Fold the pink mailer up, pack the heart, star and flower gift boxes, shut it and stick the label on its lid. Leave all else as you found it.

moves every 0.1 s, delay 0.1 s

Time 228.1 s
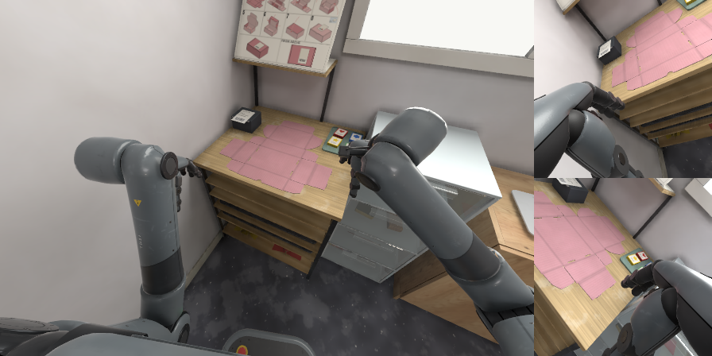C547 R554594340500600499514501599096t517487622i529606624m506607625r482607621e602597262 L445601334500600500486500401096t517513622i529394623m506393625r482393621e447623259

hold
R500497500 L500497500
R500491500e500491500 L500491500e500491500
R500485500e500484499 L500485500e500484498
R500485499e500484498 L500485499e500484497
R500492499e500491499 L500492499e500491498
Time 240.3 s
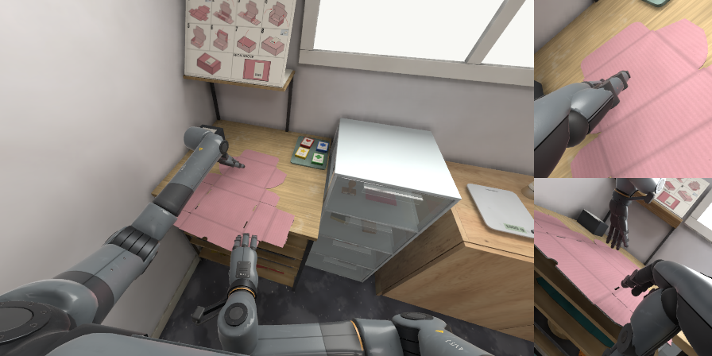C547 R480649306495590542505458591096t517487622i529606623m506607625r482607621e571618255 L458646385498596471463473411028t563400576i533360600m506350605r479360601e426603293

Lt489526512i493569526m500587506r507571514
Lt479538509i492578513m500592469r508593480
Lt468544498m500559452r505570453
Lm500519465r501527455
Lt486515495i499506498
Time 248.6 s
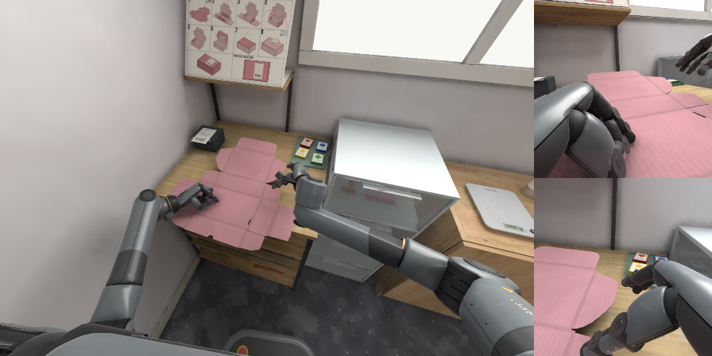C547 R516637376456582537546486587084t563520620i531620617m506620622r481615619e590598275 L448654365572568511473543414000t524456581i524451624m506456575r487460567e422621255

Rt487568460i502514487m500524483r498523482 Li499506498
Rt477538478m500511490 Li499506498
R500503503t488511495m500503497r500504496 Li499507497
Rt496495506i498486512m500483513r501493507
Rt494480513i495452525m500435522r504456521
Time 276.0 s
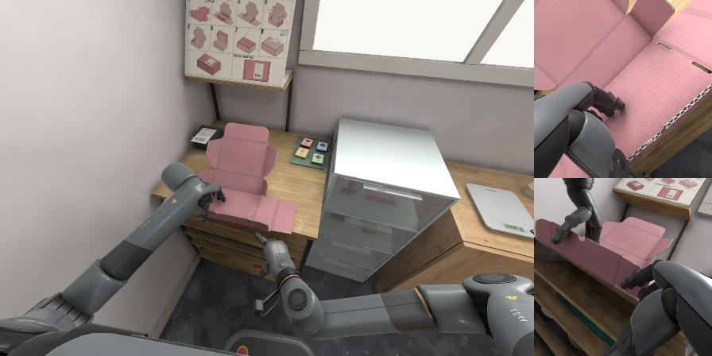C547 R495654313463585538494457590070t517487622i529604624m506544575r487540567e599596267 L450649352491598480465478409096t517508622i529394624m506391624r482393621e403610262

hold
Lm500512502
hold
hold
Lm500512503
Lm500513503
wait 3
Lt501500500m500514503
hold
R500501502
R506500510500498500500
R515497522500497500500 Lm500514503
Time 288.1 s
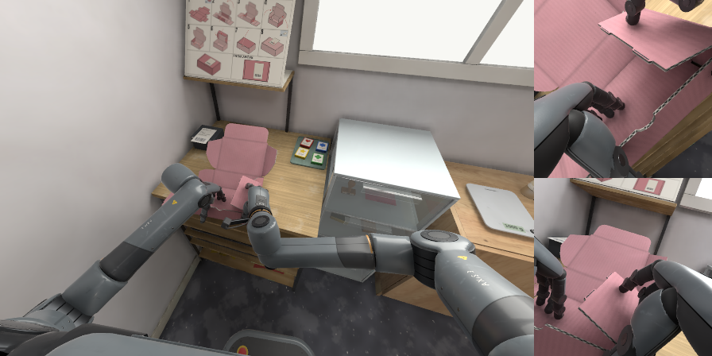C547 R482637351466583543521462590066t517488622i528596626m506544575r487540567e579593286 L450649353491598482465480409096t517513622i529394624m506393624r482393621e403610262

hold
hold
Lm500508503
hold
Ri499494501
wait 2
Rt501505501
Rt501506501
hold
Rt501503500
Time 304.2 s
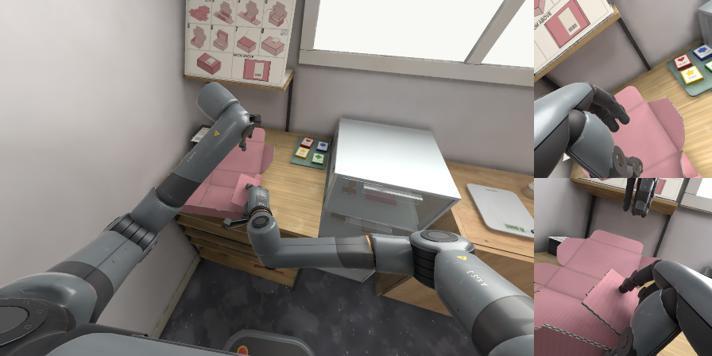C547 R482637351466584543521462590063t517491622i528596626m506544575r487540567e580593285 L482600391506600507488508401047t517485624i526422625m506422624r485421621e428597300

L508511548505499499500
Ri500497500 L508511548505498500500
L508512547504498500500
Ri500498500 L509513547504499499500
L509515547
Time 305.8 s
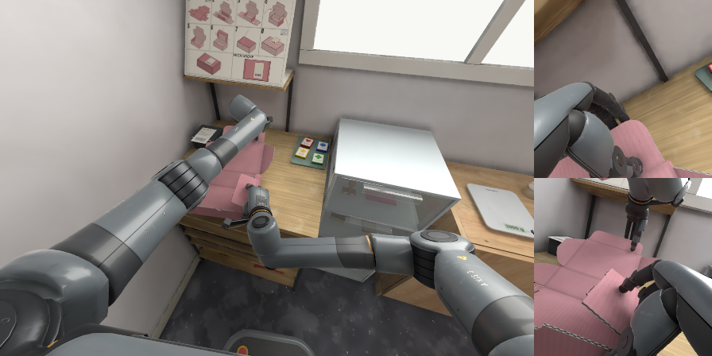C547 R482637351466584543521462590063t517491622i528597625m506544575r487540567e580593285 L489622431506599515491516402047t517485624i526422625m506422624r485421621e455576314

Ri500497501
Ri500496501
hold
Ri499495501
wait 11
Rt501501500
hold
hold
hold
hold
Rt500501501i500495501
hold
hold
L497496493494500501500
L495491485488500501500
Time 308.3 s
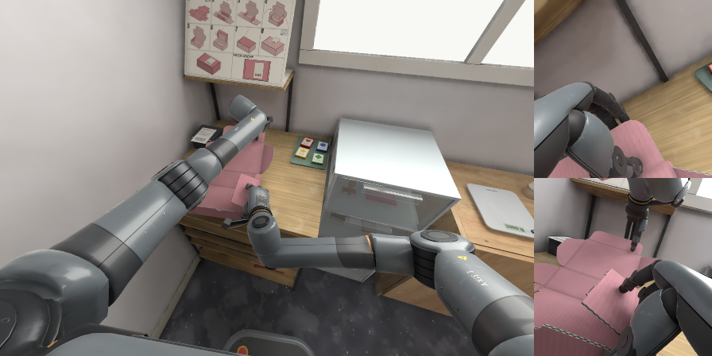C547 R482637351466584543521462590063t518491622i528596626m506544575r487540567e580593285 L488622429506599511491512401047t517485624i526422625m506422624r485421621e455575314

L495483481489500501500
Rt499501500 L495478480492500501500
L495476479494500501500r500501500
L495477478495500500500
Rt500501500 L495478475
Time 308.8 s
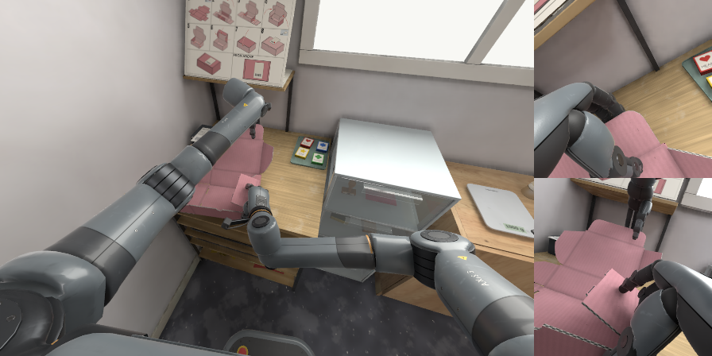C547 R482637351466584543521462590063t517491622i528596626m506544575r487540567e580593285 L486610418505600497491498400047t517485624i526421624m506422624r485421621e446579314

L494479471
Rt500502500i500496501 L493480468e475515490
Rt500501500 L494481467500500500500
L495483466501500500500
L494484466501500500500
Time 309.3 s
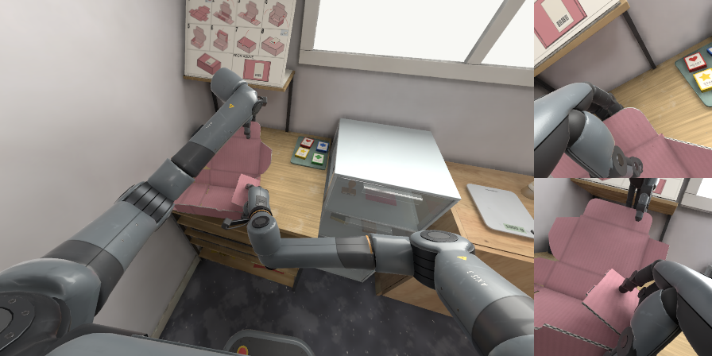C547 R482638351466584543521462590063t517491622i528596626m506544575r487540567e580593285 L483600401505600499491499400047t517485624i526421624m506422624r485421621e433588308

Ri500497500 L494486466
L494489467500501500500
L494492468
L495495469
L495496469
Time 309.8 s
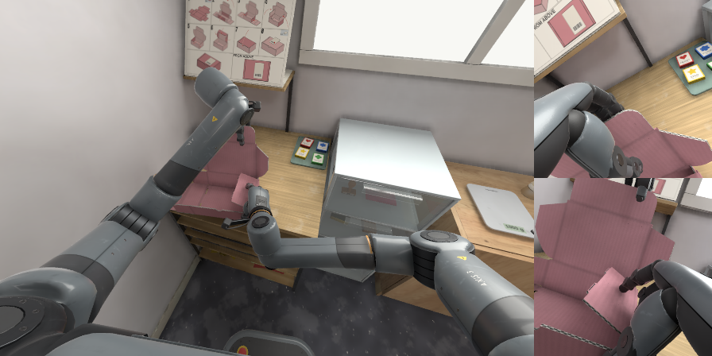C547 R482638351466584543521462590063t518491622i528597625m506544575r487540567e580593285 L479594383505600500490501400047t517485624i526422625m506422624r485421621e426595300

L495497469
Ri499495501 L494498469
L494498469
L494497469
Ri499495501 L495498471
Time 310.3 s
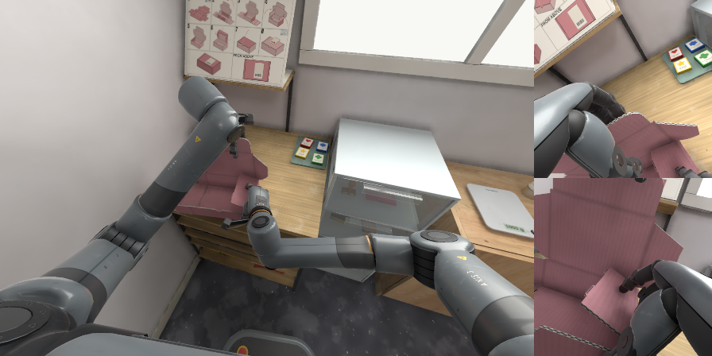C547 R482637351466584543521462590063t517491622i528596626m506544575r487540567e580593285 L476592366505600500490500400047t517485624i526422625m506421624r485421621e421601292

L497499482
hold
L501500500500500500500r500502500
Lm500502500
hold
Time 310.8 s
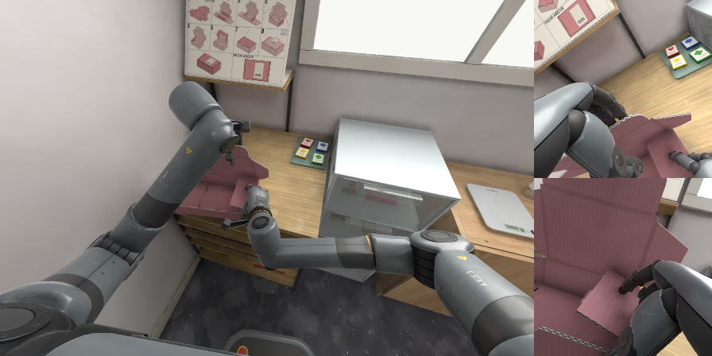C547 R482637350466584543520462590062t517490622i528594626m506544575r487540567e580593285 L475592361505600500490500400047t517485624i526422625m506421625r485421621e420603290

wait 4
Ri500498500
Lm500502500
hold
hold
Ri500498501
hold
hold
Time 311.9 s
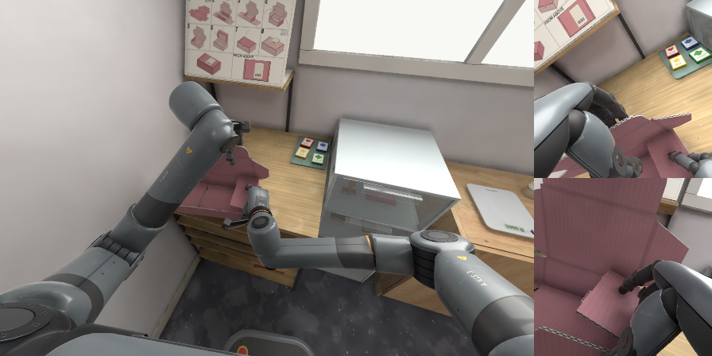C547 R482638351466584543521462590062t517490622i528594626m506544575r487540567e580593285 L475592361505600500490500400047t517485624i526422625m506422625r485421621e420603290

hold
Ri500499500 Lm500501499
hold
Ri500500499
hold
Ri500501500 Lr500502501
Ri500499501
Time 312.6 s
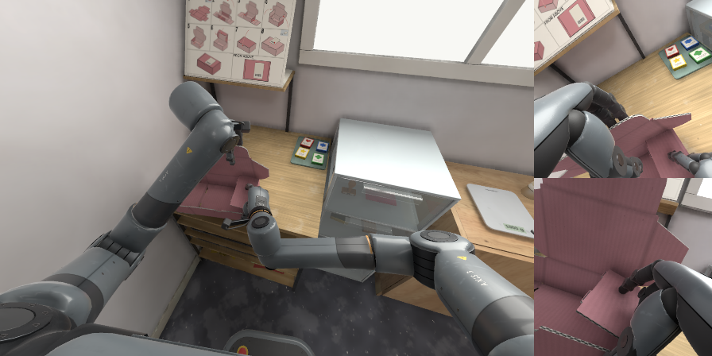C547 R482638351466584543521462590063t517490622i528595625m506544575r487540567e580593285 L475592361505600500490500400047t517485624i526422625m506422624r485421621e420603290

Lr500502500
hold
Lm500501500
hold
Ri500500499
Lr500501499
Ri500501500
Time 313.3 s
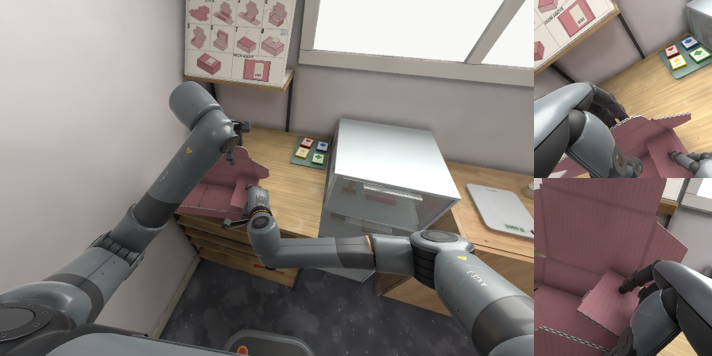C547 R482638351466584543521462590063t517491622i528595626m506544575r487540567e580593285 L475592361505600500490500401046t517485624i526422625m506422624r485422621e420603290

Ri500499501
Lm500501501
hold
Lr500501500
Ri500499500
Rt499501500
Ri500500499 Lm500501499
Ri500501500
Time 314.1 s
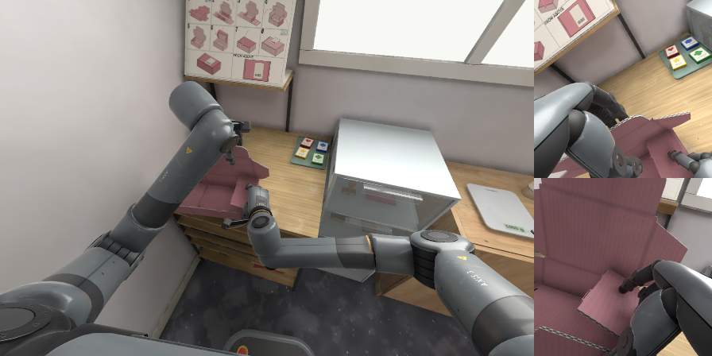C547 R482638351466584543521462590063t517491622i528596626m506544575r487540567e580593285 L475592361505600500490500400047t517485624i526422625m506422625r485422621e420603290

Ri500500501
hold
Rt500501500i500498500
Ri500500499
Ri500502499
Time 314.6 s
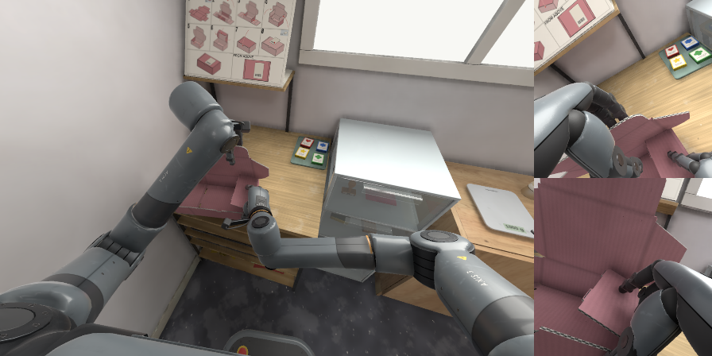C547 R482638351466584543521462590063t517491622i528596626m506544575r487540567e580593285 L475592361505600500490500400047t517485624i526422625m506421625r485422621e420603290

hold
Rt501501501
Lr500500501
Lr500500501
Ri500499500
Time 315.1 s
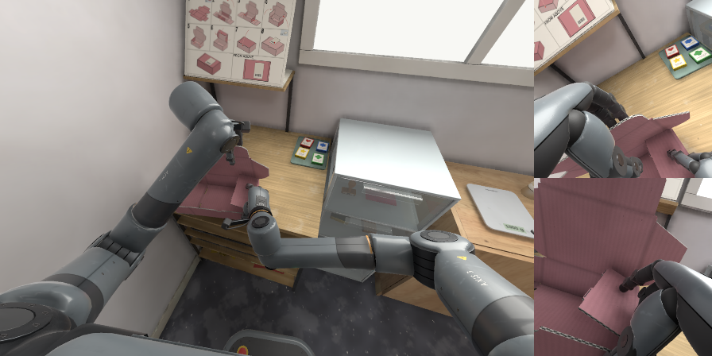C547 R482638351466584543521462590064t517490622i528598625m506544575r487540567e580593285 L475592361505600500490500400047t517485624i526422624m506421625r485421621e420603290

Lr500501499
hold
Ri500498501
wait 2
Ri500498500
hold
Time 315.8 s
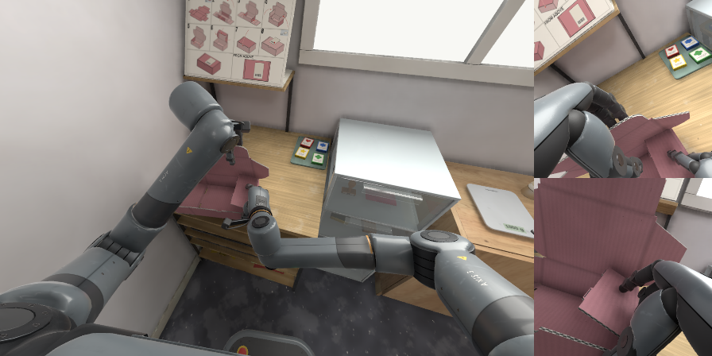C547 R482637351466584543521462590064t517490622i528597626m506544575r487540567e580593285 L475592361505600500490500400047t517485624i526422625m506421625r485421621e420603290

Ri500499500
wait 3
Ri500498501
hold
Ri500497500
Ri500498500
Ri500499500
hold
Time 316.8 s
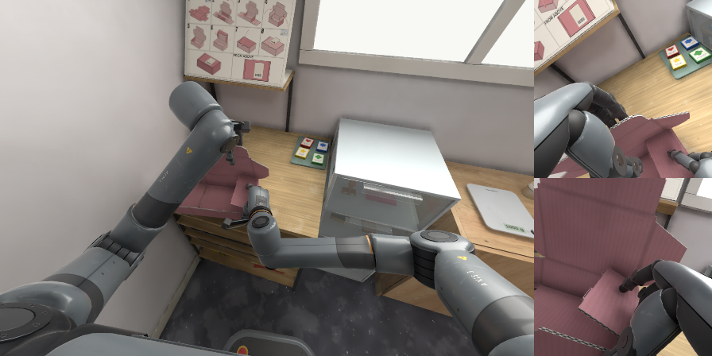C547 R482638351466584543521462590063t518491622i528598626m506544575r487540567e580593285 L475592361505600500490500400047t517485624i526422625m506421624r485421621e420603290

Lr500500501
hold
hold
hold
hold
Lr500501499
Rt500502500
hold
Rt500501500
Rt500502500
hold
hold
Lm500501500
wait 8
Lm500502500
hold
hold
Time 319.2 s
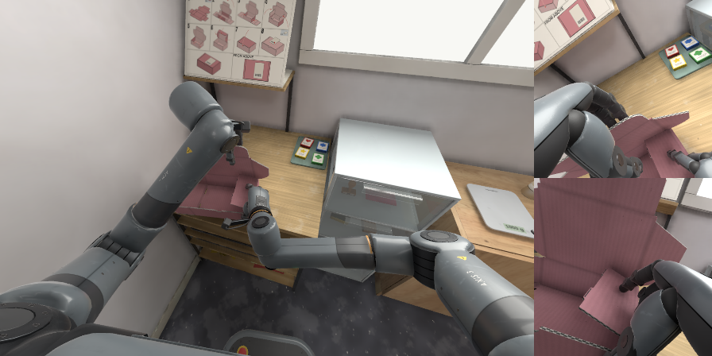C547 R482638351466584543521462590064t517491622i528598626m506544575r487540567e580593285 L475592361505600500490500400047t517485624i526422625m506422625r485421621e420603290

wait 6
Rt501501501
hold
Lm500501499
Ri500498500
Rt500501500
hold
Lm500501500
Ri500497501
hold
Ri499496501 Lr500500501
hold
Lm500501500
hold
Lr500500499
hold
hold
hold
hold
hold
Lm500502500
hold
R498502500499500500500
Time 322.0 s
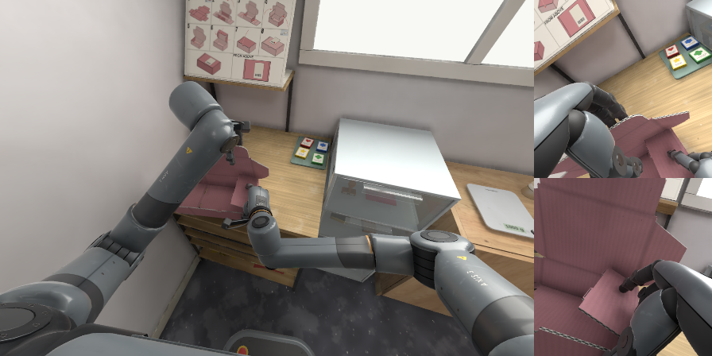C547 R482638351466584543521462590063t517491622i528597626m506544575r487540567e580593285 L475592361505600500490500400047t517485624i526422625m506421625r485421621e420603290

R495505500498500501500
R492508500498500502500 Lm500502500
R492509500497499502500t500501500i500496501
R493509500497499502500t500499500
R496510500497500502500t500497500 Lm500501500
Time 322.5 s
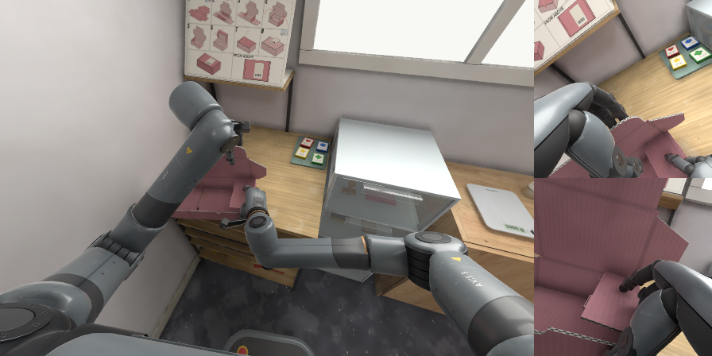C547 R479641351464584540521465591063t517491622i528598626m506544575r487540567e577595285 L475592361505600500490500400047t517485624i526421625m506422625r485421621e420603290

R498511501496500501500t500496500
R499513501496499501500t500497500e498500501
R499514501496499501500
Rm500499502
hold
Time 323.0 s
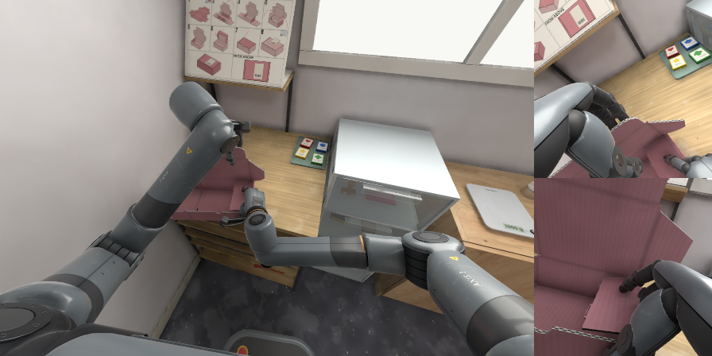C547 R478642352462585537521469593067t517487622i528597626m506545572r487540567e576594286 L475592361505600500490501400047t517485624i526421625m506422625r485421621e419603291

R500513500498500501500i500497500m500498504 Li500501500
Ri500498500
Rm500498505
hold
Lm500500499
Ri500497501
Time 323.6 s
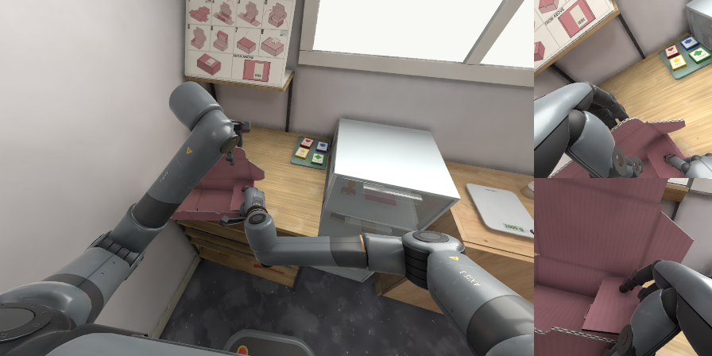C547 R478642352462585537521469593067t517487622i528597626m506544572r487540567e577594286 L475592361505600500490501400047t517485624i526421625m506422624r485421621e420603291

Rm500499505 Li500501501
hold
Rm500499506
L499501502m500500501
hold
Rm500499507 Li500502499
hold
Rm500499507
Ri500498500
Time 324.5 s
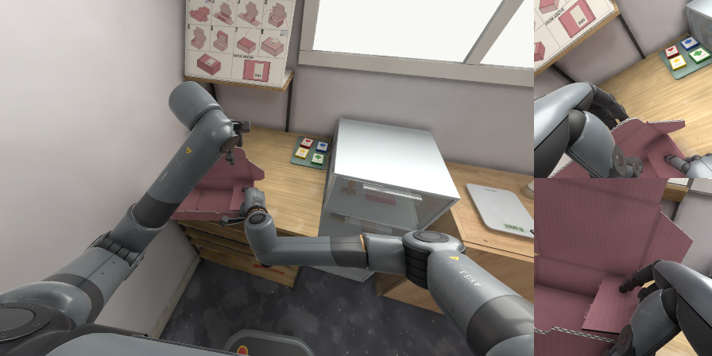C547 R478641352462585537521469593066t517487622i528597626m506543574r487540567e577594286 L475592361505600500490501400046t517485624i526422625m506422625r485421621e419603291

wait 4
Ri500497501
hold
Ri500496501
hold
hold
hold
Rm500500507
hold
hold
Ri500497500
hold
Rm500501507
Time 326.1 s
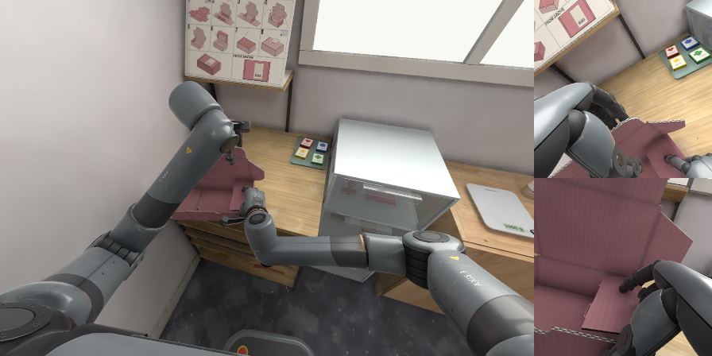C547 R478641352462585537521469593066t517487622i528597625m506543574r487540567e577594286 L475592361505600500490501400046t517485624i526422625m506422625r485421621e419603291

Ri500497501
Ri500496501
hold
Ri500495501
hold
hold
Rm500501506
Ri500495501
hold
Ri500494501
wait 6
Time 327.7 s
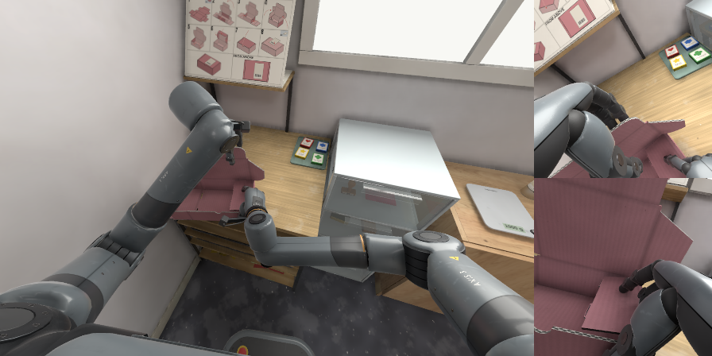C547 R478641352462585537521469593066t517487622i528596626m506543574r487540567e577594286 L475592361505600500490501400047t517485624i526421625m506422625r485421621e419603291

hold
Rm500501507
Li500501500
Ri500494501
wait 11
Li500501499
hold
hold
hold
hold
Li500501501
hold
hold
Li500502500
hold
hold
hold
hold
hold
Rm500501508 L501498514499496500500
L503494527499491500500
L504489530500490500500
L502485525500492500500i500500499
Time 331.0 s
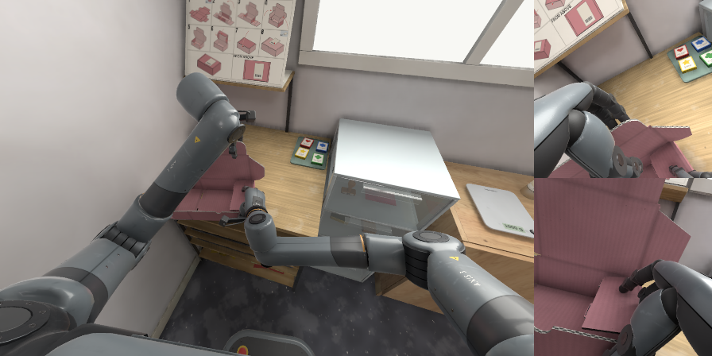C547 R478641352462585537521469593066t517487622i528596626m506543574r487540567e576594286 L476589369505600500500500400046t517485624i526423625m506422625r485421621e424599297

Rm500500507 L494479508501496499500i500499500e501488511
L485477490501500498500
L474488477501503496500
L468503471502505495500e470516470
L469516471502506493500e463519458
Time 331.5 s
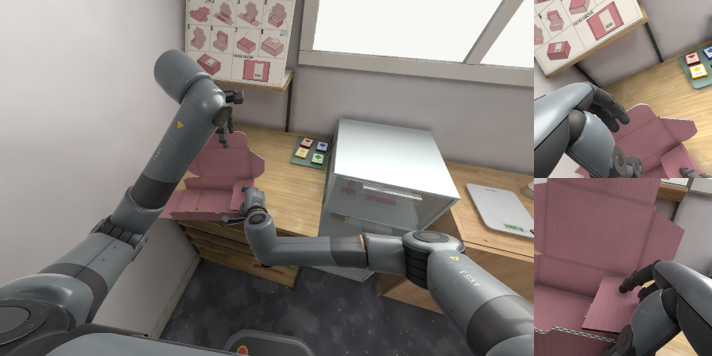C547 R478641352462585537521469593066t517487622i528596626m506543574r487540567e576594286 L467581363510599503500503400046t517485624i526422625m506422625r485421621e417599294

L474525475502507491500e471524449
L486536486503508489500
L498545497504508487500
L504549502504508486500
L505550503504508486500
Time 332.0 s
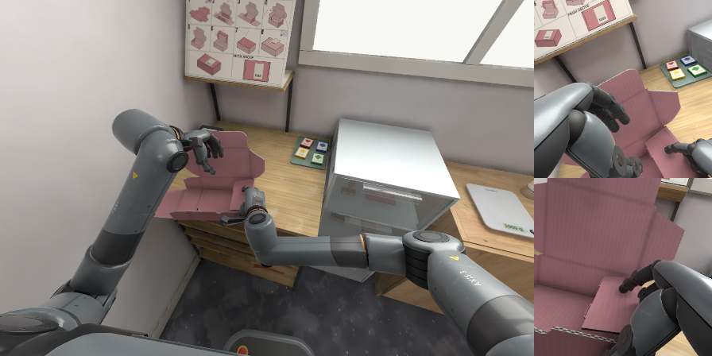C547 R478641352462585537521469593066t517487622i528596626m506543574r487540567e577594286 L462600355532594507487512402046t517485624i526422625m506422625r485421621e410613265

Rm500501507 L505550504504508486500
L505550504504508485500
L505550504504508485500
L504547504504508487500
L502530503503505492500
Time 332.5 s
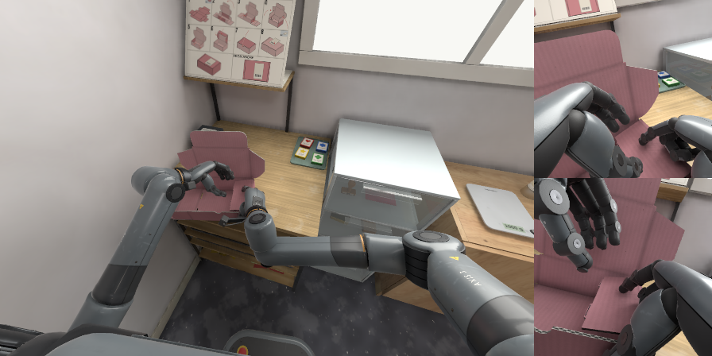C547 R478641352462585537521469593066t517487622i528596626m506543574r487540567e577594286 L466625356557582507476524406046t517485624i526422625m506422625r485421621e415619247

L501511502501501497500
hold
hold
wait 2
L499502503
L499503504
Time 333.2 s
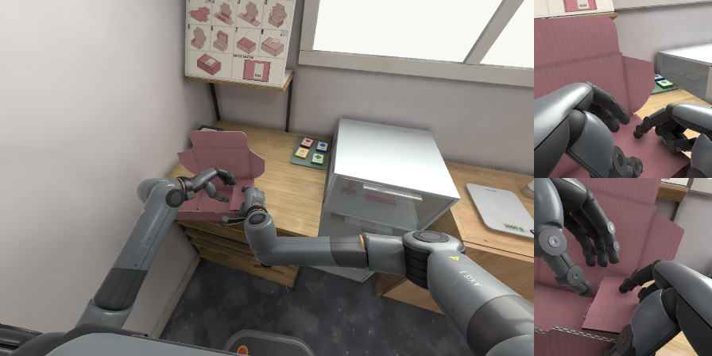C547 R478641352462585537521469593066t517487622i528596626m506543574r487540567e577594286 L466628356559580508476526406046t517485624i526422625m506422625r485421621e415619246

hold
L500502503
hold
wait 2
Lt506497501i500495500m500499500
Lt532481498i502476498m500486502r500495501
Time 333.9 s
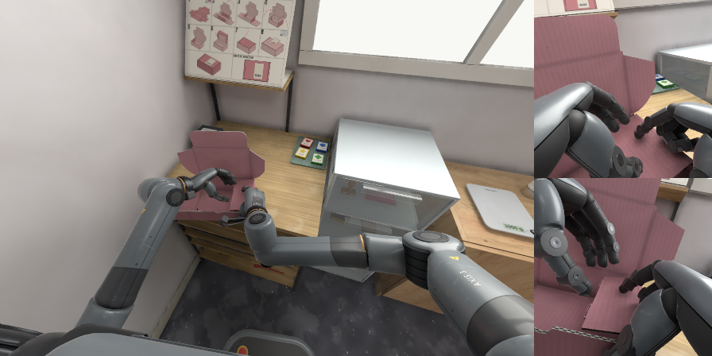C547 R478641352462585537521469593066t517487622i528596626m506543574r487540567e577594286 L466628357559580508476526406046t519484624i526421625m506422625r485421621e415619246

Lt550459484i504456489m500460499r498476500
Lt545441467i505451478m500442487r496454491
Lt514435456i504465478m500447477r495451483
Lt488451466i502482486m500468479r497467483
Lt484474483i501492492m500490492r498485489
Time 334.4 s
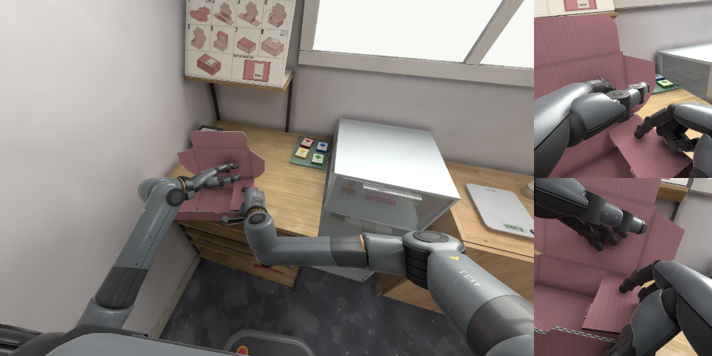C547 R478641352462585537521469593066t517487622i528596626m506543574r487540567e577594286 L466628357559580507476526406032t570407580i533363602m506354608r479366607e415619246

Lt489491496i500500501m500500501r499493493
Lt497507505i497524519m500520512r500503502
Lt493521511i494557529m500573513r505546516
Rm500501506 Lt484535511i492577520m500596478r508587497
Lt472544502i494562505m500571457r507585460
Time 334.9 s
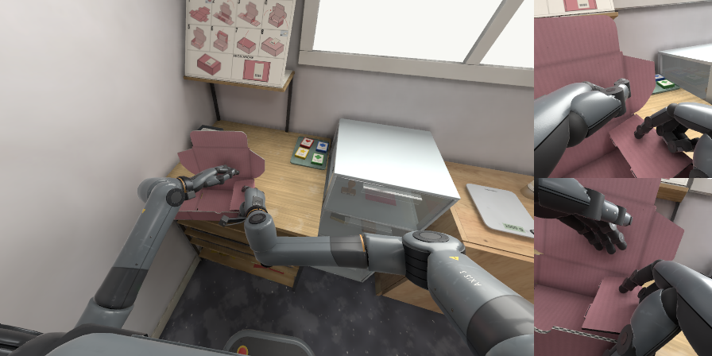C547 R478641352462585537521469593066t517487622i528596626m506543574r487540567e577594286 L466628357559580508476526406000t553418586i527414628m506427618r484414619e415619246

Lt471537495m500529459r503547451
Lt483521495i499513497
Lt490509494i500503499m500502493
Lt498502497r500500495
Lt498502499
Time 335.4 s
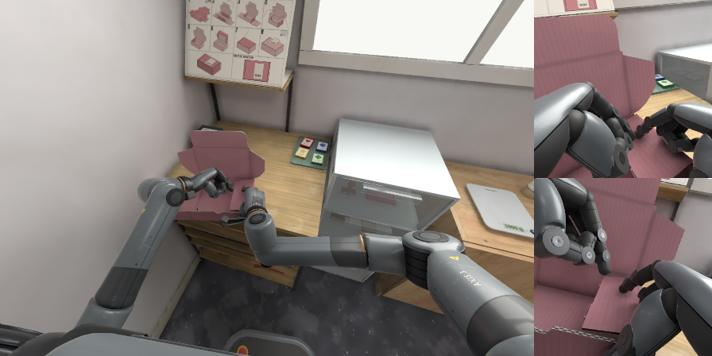C547 R478641352462585537521469593066t517487622i528596626m506543574r487540567e577594286 L466628357559580508476526406000t526454581i524450624m506456575r487460569e415619246

Lt498502499i500504499
Li500504499
Li500502500
hold
hold
Rm500500507
